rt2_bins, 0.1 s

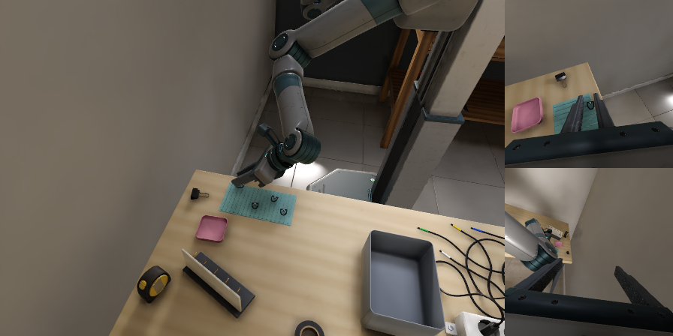R 509 22 442, 46 78 -43, 88 -36 30, 128. L 517 456 41, 65 -17 -74, -26 -97 0, 25. Camera 362 1061 739, 13 -68 -72, -98 -18 -1

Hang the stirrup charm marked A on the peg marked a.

0 128 128 128 128 128 128 0 129 128 125 128 128 128 206
